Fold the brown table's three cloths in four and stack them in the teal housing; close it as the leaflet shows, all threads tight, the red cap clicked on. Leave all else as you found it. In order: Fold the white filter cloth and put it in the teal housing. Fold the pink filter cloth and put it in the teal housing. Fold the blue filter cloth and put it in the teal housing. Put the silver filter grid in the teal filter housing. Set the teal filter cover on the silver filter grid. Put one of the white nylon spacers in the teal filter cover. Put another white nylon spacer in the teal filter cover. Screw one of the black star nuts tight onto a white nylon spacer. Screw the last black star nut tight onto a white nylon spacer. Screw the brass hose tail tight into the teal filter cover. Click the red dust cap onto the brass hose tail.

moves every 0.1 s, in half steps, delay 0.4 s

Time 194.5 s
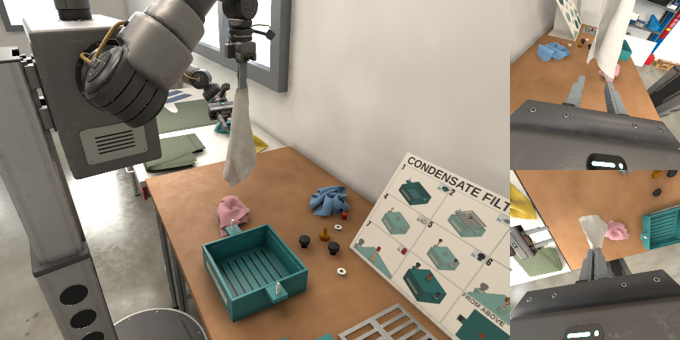C529 R490562486501600500540500408002e500471426 L479611525538531413408500460035e392556575

L516508465500498500497
L507502483
hold
hold
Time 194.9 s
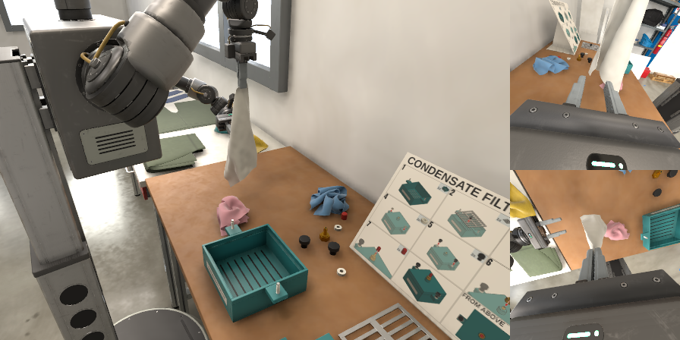C529 R490562487501600500540500408002e500471426 L487614515539517410408500460035e399567570

hold
hold
hold
hold
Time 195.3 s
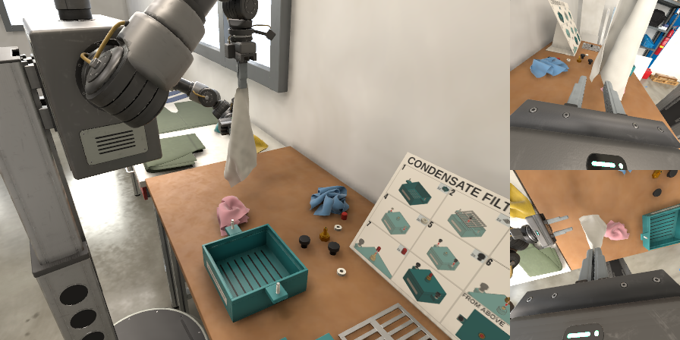C529 R490562486501600500540500408002e500471426 L490615510540517410409500459032e400569569

hold
hold
hold
hold
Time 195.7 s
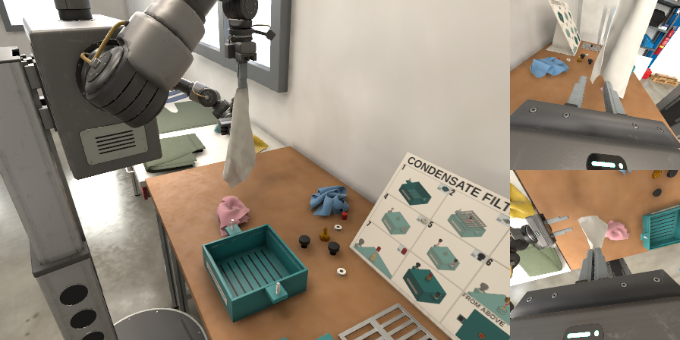C529 R490562486501600500540500408002e500471426 L490615510540517410409500459032e400569569

hold
hold
hold
hold
hold
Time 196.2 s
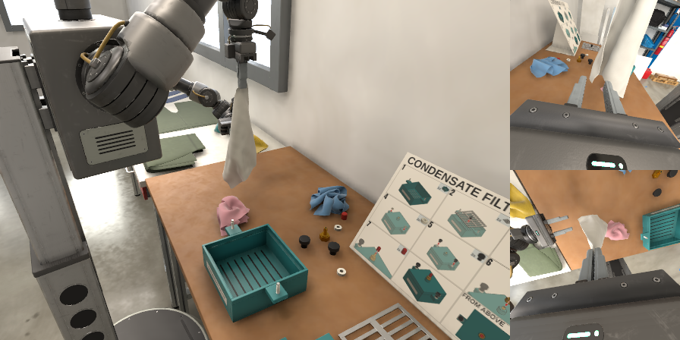C529 R490562486501600500540500408002e500471426 L490615510540517410409500459032e400569569

hold
hold
hold
hold
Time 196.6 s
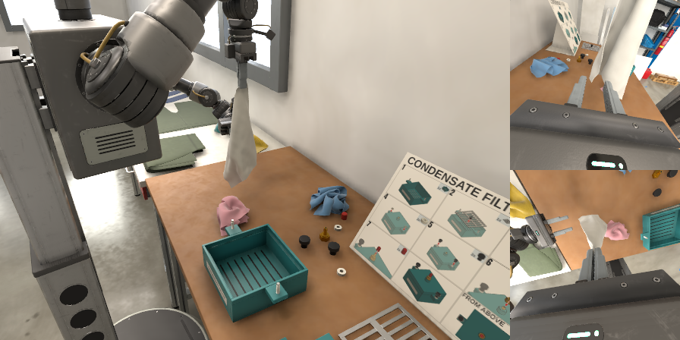C529 R490562487501600500540500408002e500471426 L490615510540517410409500459032e400569569

hold
hold
hold
hold
